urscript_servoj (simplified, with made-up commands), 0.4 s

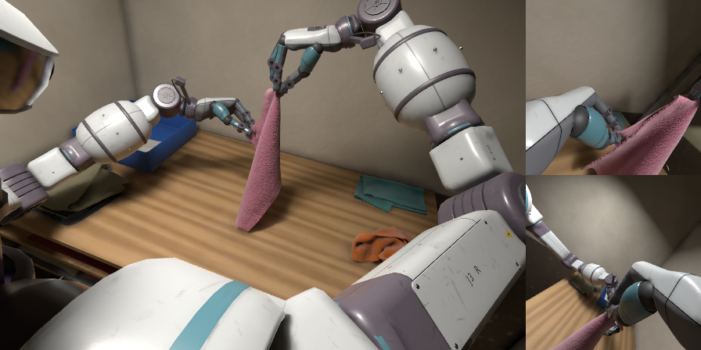R joints 101 37 -57 83 123 -78 -44, 720 -49 428, -5 34 -94, -6 94 35, 0, tips 22 50 153, 29 62 154, 6 63 154. L joints 64 36 -35 91 102 -51 28, 778 48 255, -26 -90 -36, -95 30 -6, 0, tips 23 -49 154, 32 -66 156, 5 -58 153. Torso joints 516. Base. Camera 16 -247 683, 77 24 -58, 35 -93 9
right: servoj([1.7621, 0.6391, -0.9980, 1.4537, 2.1500, -1.3667, -0.7720])
right: rq_move(255)
right: set_thumb([0.022, 0.050, 0.153])
right: set_index([0.029, 0.062, 0.154])
right: set_middle([0.006, 0.063, 0.154])
left: servoj([1.1106, 0.6228, -0.6071, 1.5799, 1.7824, -0.8940, 0.4802])
left: rq_move(255)
left: set_thumb([0.023, -0.049, 0.154])
left: set_index([0.032, -0.066, 0.156])
left: set_middle([0.005, -0.058, 0.153])
set_torso([0.516])
set_base([0.000, 0.000, 0.0000])

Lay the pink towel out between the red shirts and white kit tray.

right: servoj([1.7778, 0.6704, -1.0352, 1.4911, 2.0226, -1.2079, -0.5929])
right: rq_move(254)
right: set_thumb([0.026, 0.085, 0.137])
right: set_index([0.029, 0.040, 0.143])
right: set_middle([0.007, 0.052, 0.148])
left: servoj([1.1837, 0.6637, -0.6298, 1.5720, 1.6828, -0.9024, 0.4994])
left: set_thumb([0.026, -0.088, 0.136])
left: set_index([0.028, -0.041, 0.144])
left: set_middle([0.007, -0.049, 0.148])
set_base([0.000, 0.000, -0.0004])
